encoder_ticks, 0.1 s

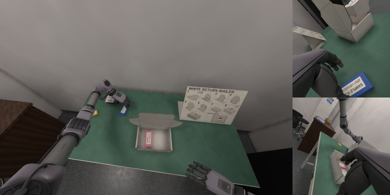R joints -18 52 113 -76 69 100, 291 -220 1023, 3 34 -94, 8 94 34, 96, tips 15 -12 123, 26 106 124, 5 106 125, -16 106 122, -39 101 104. L joints 34 34 47 -116 96 75, 520 400 942, 0 0 -100, -14 99 0, 76, tips 15 -1 124, 25 -92 125, 5 -92 126, -15 -92 122, -37 -91 108. Torso joints 545. Base. Camera 225 32 1649, 52 25 -81, 44 -90 0
1838,2641,3338,1187,2830,3189,96,15,-12,123,26,106,124,5,106,125,-16,106,122,-39,101,104,2432,2440,2579,725,3139,2907,76,15,-1,124,25,-92,125,5,-92,126,-15,-92,122,-37,-91,108,545,0,0,2048

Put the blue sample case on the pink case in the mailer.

1837,2642,3338,1187,2830,3189,96,15,-12,123,25,105,124,5,106,125,-17,106,122,-40,102,104,2437,2422,2515,705,3105,2854,76,15,-1,124,24,-92,125,5,-92,126,-14,-92,122,-38,-91,108,545,0,0,2048
